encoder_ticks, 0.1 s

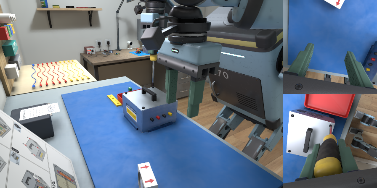R joints 169 26 -110 104 -49 86 129, 428 -101 248, 2 -2 -100, -87 -49 -1, 29. L joints 149 36 -103 83 -68 96 -133, 560 224 202, 0 -1 -100, 1 -100 1, 55. Torso joints 357. Base. Camera 779 472 365, -42 -81 -40, -88 47 -1
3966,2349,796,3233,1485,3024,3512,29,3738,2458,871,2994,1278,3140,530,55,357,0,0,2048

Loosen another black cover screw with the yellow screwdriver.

3966,2348,796,3232,1485,3025,3512,0,3738,2458,871,2995,1278,3140,530,55,357,0,0,2048
